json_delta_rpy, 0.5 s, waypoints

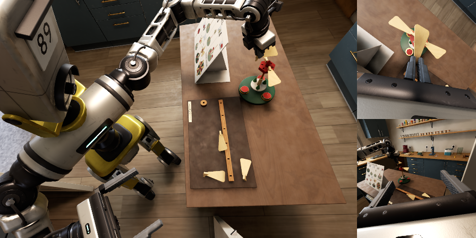R 332 -23 412, 32 94 -7, 94 -31 14, 110. L 311 589 284, 18 29 -94, 89 -46 3, 7. Base. Camera 440 45 793, -37 27 -89, 78 61 -14

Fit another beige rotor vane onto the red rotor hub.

{"right": {"position": {"x": 0.0, "y": -0.1, "z": 0.1}}, "left": {"position": {"x": 43.3, "y": 77.6, "z": -22.8}, "rotation": {"roll": 6.0, "pitch": -0.9, "yaw": 7.9}, "grip": 0.00}}
